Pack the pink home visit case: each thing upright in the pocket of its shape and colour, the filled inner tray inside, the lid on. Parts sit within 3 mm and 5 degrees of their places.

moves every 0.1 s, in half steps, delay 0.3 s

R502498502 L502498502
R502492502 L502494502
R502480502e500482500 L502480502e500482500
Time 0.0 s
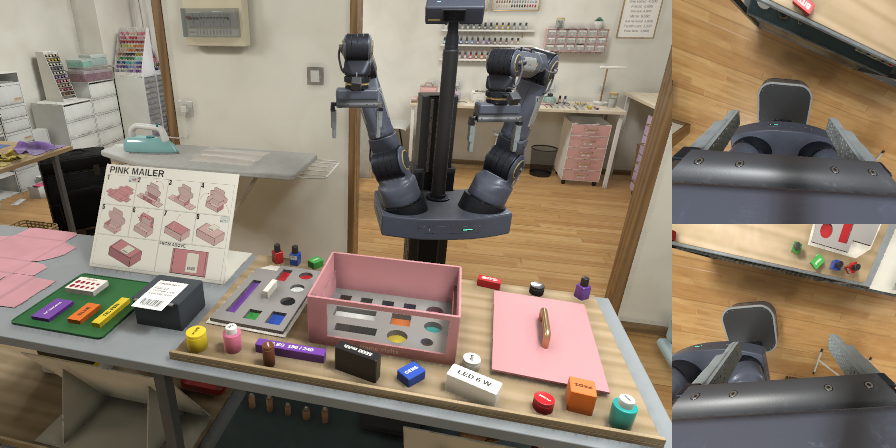C524 R514576577500600500400500498110e521535653 L608584571500600500400500498110e658533631

R502464504e500464502 L500464504e500464500
R502452504e500456500 L500450504e500456500
R502448502e500458498 L502448502e500458500
R500454502e500460498 L502454502e500460500
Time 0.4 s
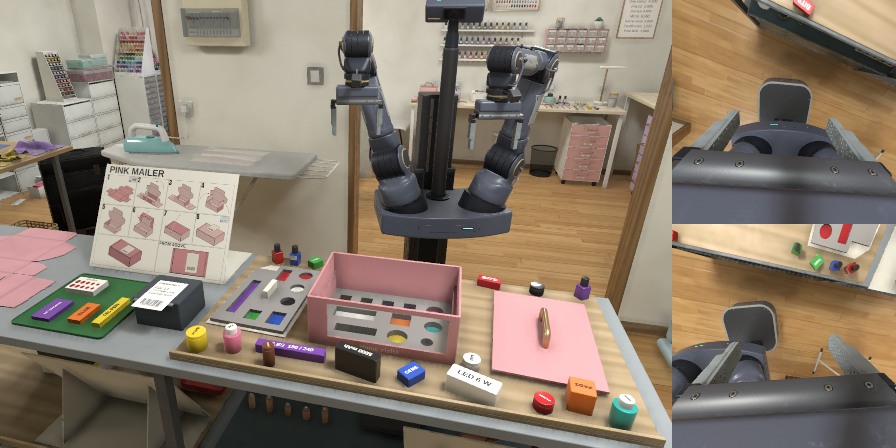C524 R514573577500600500400500498110e521534652 L608581570500600500400500498110e657532631

R500458502e500460500 L502460502e500460500
R502464502e500458502 L502464502e500458502
R504478502e502466504 L502480502e502466502
L502492504
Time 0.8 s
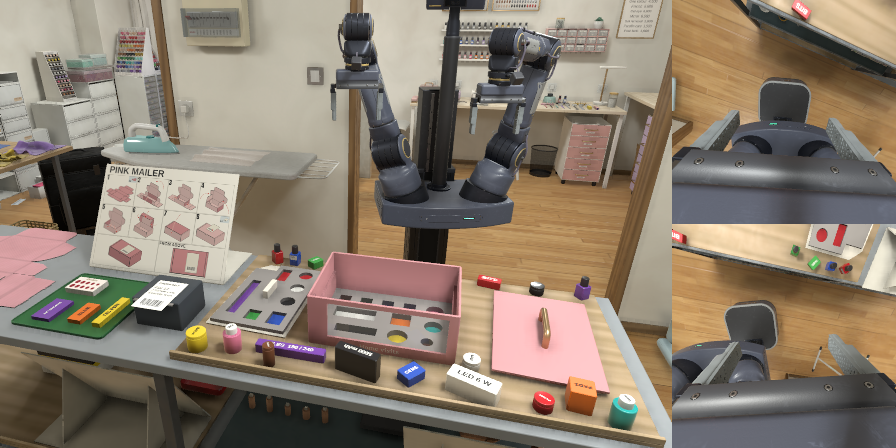C524 R514562577500600500400500499110e521524652 L608571571500600500400500498110e657523631

hold
hold
hold
hold
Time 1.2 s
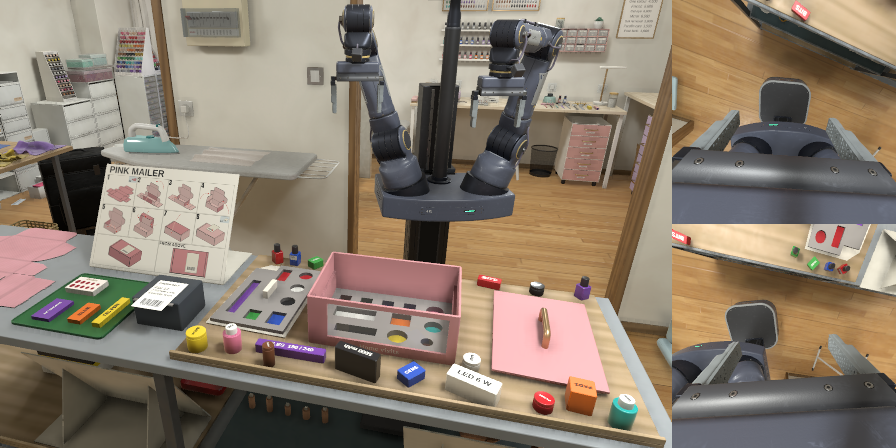C524 R514559577500600500400500498110e521518653 L608567571500600500400500498110e658516631

B500500498
B502501493
R500498504 B504503486
B506505477
B507506470
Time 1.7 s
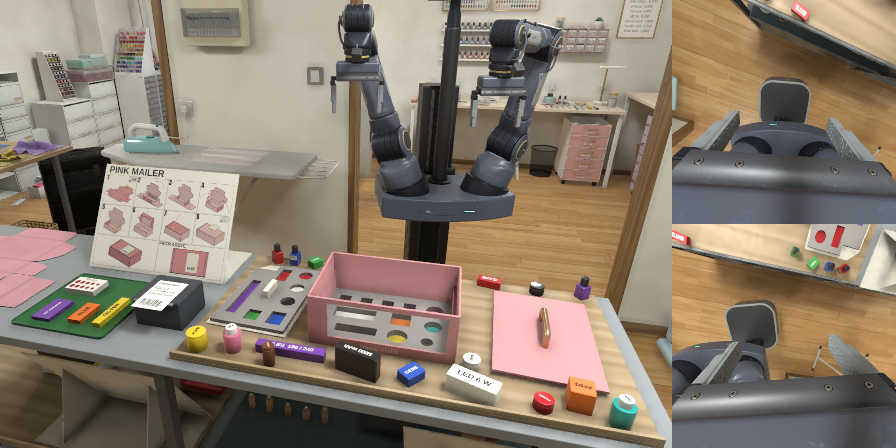C524 R514559577500600500400500499110e521518653 L608567571500600500400500499110e657516631

B509507462
B511509456
B513510449
B514511444
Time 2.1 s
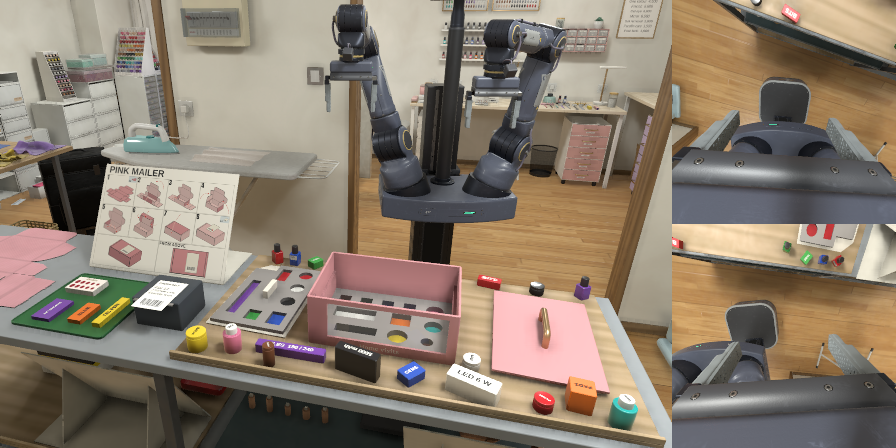C524 R509559582500600500400500508110e523518657 L602567567500600500400500508110e657516622

B515512437
B516512433
B518513428
B519514425
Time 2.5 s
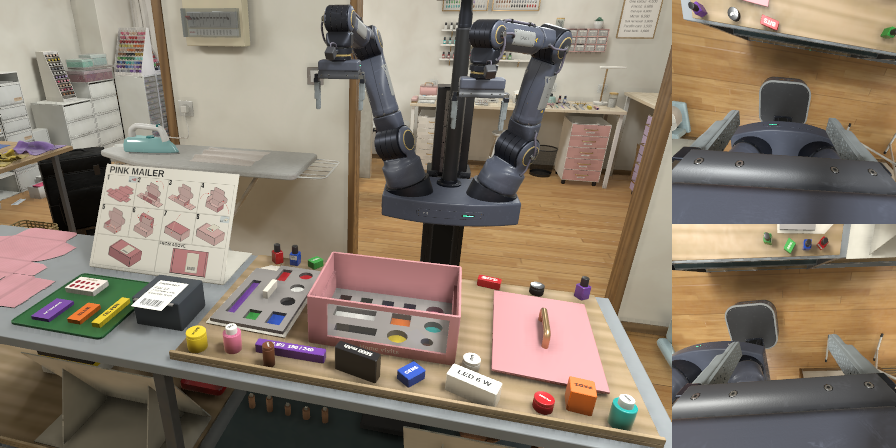C524 R502559591500600500403500523110e526518662 L591567562500600500402500522110e655516611

B520515422
B521515418
B520515418
B521515416
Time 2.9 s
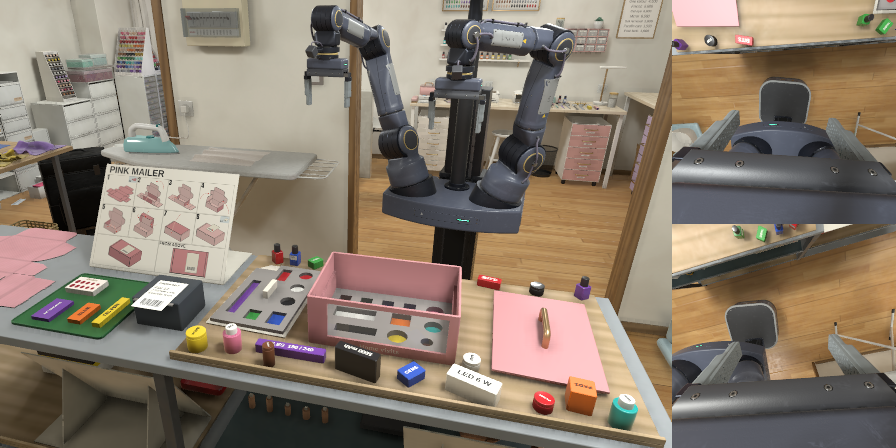C524 R493559606500600500410500543110e533518669 L575567558500600500410500543110e647516593

L502498502 B521515418
B521516417
B520515420
B520515420
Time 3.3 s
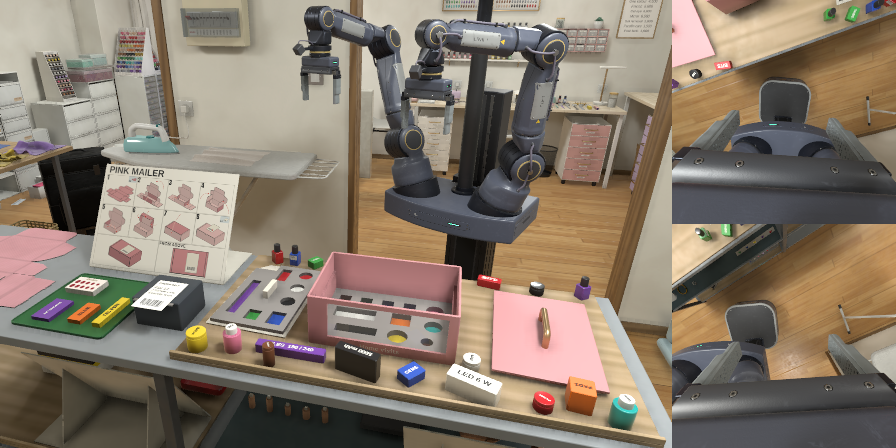C524 R489558625500600500424500565110e542518676 L555567558500600500423500564110e634516573

B519514424
B518514427
B517512433
B515511439
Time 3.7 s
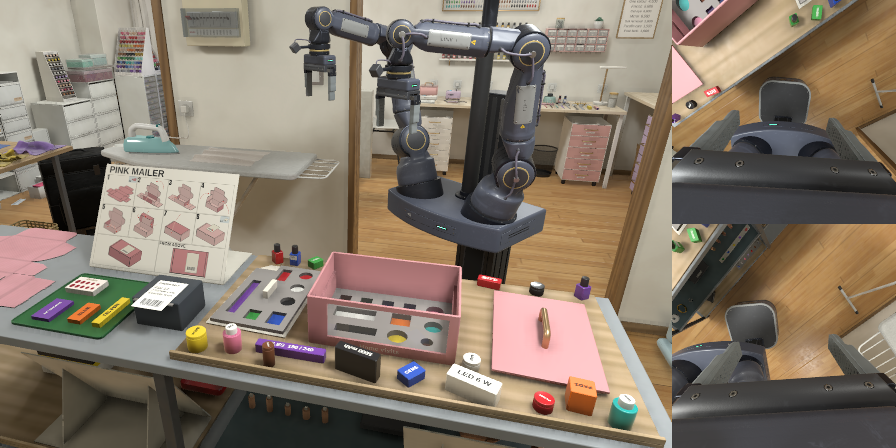C524 R488559643500600500441500581110e553518680 L537567563500600500441500581110e617516558

B514511444
B513510448
B511508456
B509507464
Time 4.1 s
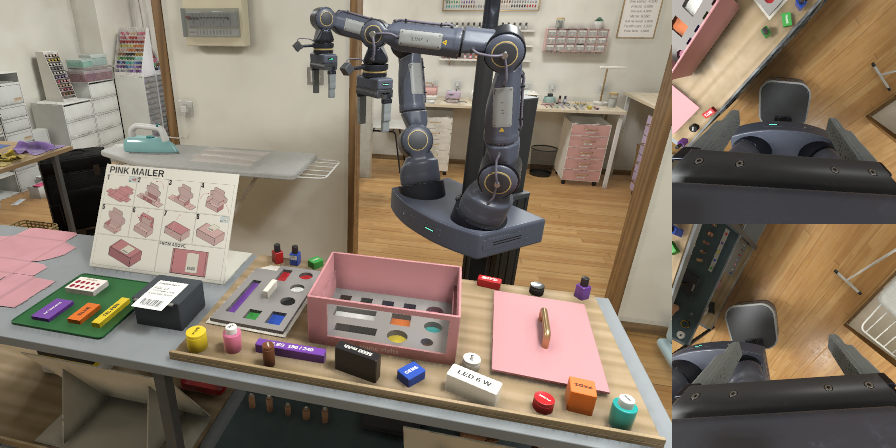C524 R491559658500600500458500591110e563518682 L523567570500600500458500591110e600516549

B507506470
B505505477
B503503486
B502501494
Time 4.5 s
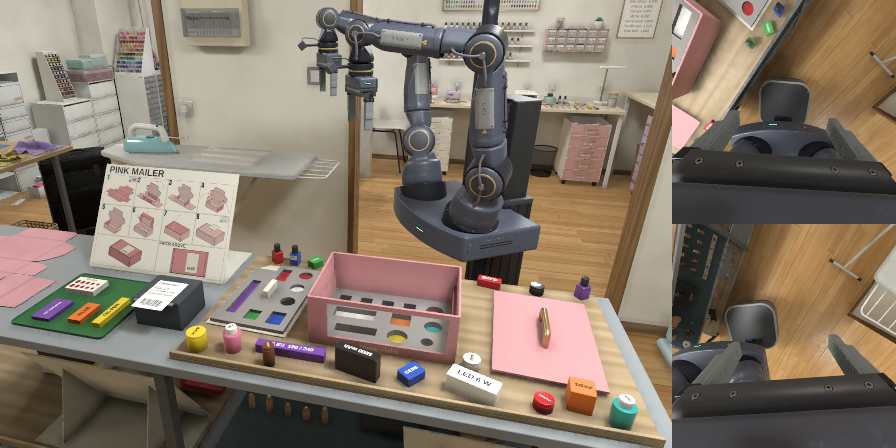C524 R495559667500600500470500596110e569518682 L515567576500600500470500595110e588516545

hold
hold
hold
L513506483500498500500
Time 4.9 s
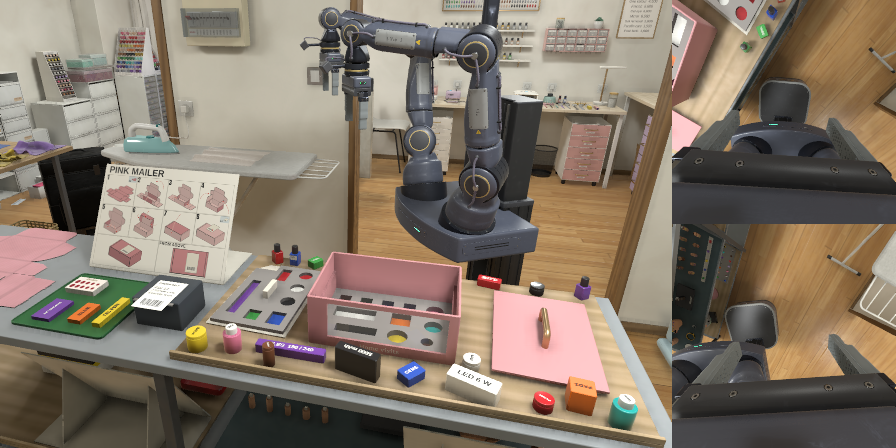C524 R496559670500600500474500597110e572518681 L513567577500600500474500596110e584516544

L524514465500496500460
L535522448500494500460
L546528435500492500460
L553534425500490500460
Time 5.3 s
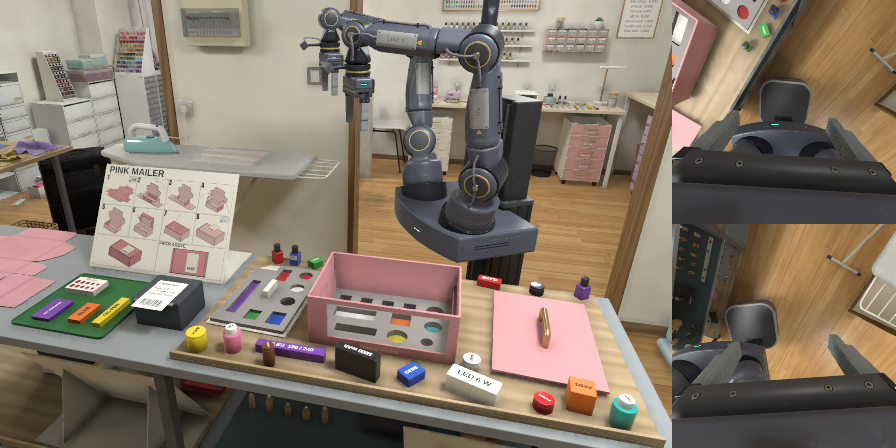C524 R496559670500600500474500597110e572518681 L515568575500600500473500596110e585516543

L559536419500490500460
L561538415500490500460
L563538418500490500460
L563538420500490500474
